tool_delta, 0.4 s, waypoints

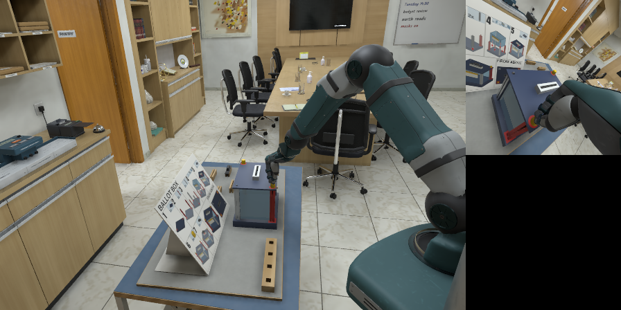R 124 577 1034, -5 100 -2, -38 -1 93, 0, tips 14 40 124, 21 49 124, 4 47 124. Base. Camera 807, -2 41 91, 100 4 0

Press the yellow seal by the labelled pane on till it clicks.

R500498494501500500500t502509497i500496498m500502501 B500500500
